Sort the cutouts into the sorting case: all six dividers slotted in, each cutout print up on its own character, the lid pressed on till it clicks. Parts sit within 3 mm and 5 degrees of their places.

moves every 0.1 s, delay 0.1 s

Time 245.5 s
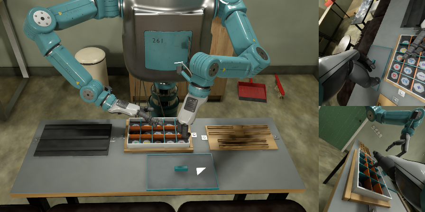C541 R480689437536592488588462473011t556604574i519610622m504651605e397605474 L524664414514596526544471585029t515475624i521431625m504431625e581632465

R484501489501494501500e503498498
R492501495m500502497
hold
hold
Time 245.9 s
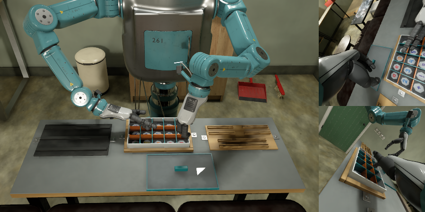C541 R475690434537593492590462479011t556604574i519610622m504651605e399602473 L523664414514596526545471585029t515475624i521431625m504431625e581632465

hold
R500500495499493499500e507502494 L495500500
R500500491499486498500e514504489 L489500499
R499501490500482498500e518507486 L486500499
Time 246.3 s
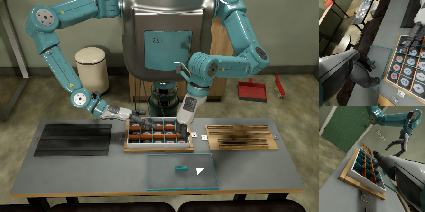C541 R475690433538592493591461485011t556604574i519610622m504650606e400602472 L522664414514596526545471585029t515475624i521431625m504431625e581632465

R499503492500483498500e516512488 L486500499
R500511495500488499500e512518491 L487500500
R500517496500494499500e508522495 L487499499500500501500
R500519497e503522499 L486500500
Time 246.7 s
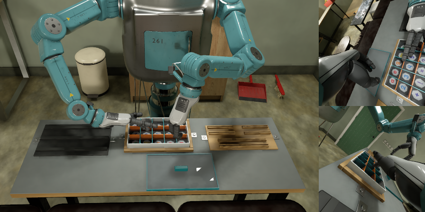C541 R475693430541591502591459504011t556604574i519610622m504650606e407607467 L516664413514596526545470585029t515475624i521431625m504431625e576631464

R500517499e500519501 L486500500
R500513500e499516501 L486501500
R500509500500501500500e497510504 L487500499
R500505505500507500500e486506510 L488500499
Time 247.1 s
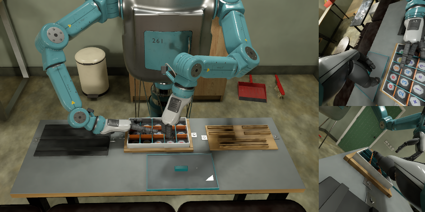C541 R475699430541591502591459505011t556604574i519611622m504650606e407615467 L511664413513596526545471584029t515475624i521431625m504431625e571630463

R500504510500514501500e475505518 L490500499
R499502512500518500500e470506524 L493500500
R498501513500518500500e472507525
R498501513500518500500
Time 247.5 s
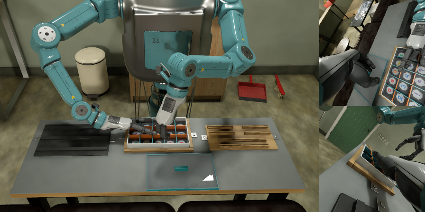C541 R475700433541591494590459487012t556604574i519612621m504650606e399618473 L507663413513596526545471584029t515475624i521431625m504431625e567629463

R498501511499518500500
R499501509499518500500
R500501508500517500500
R503501508500517500500
